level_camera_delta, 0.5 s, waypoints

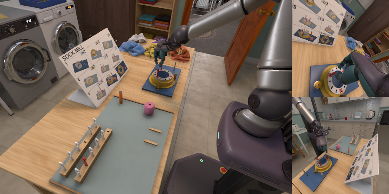R 104 458 791, -2 100 2, -55 -3 83, 7, tips 15 31 124, 16 62 126, 6 44 68, -10 41 61, -22 40 55. Base. Camera 624, 5 67 74, 100 -7 0

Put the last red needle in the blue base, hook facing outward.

R416468339499432499499t500501501i500498500m500501505r500498505l500499504 B500500500
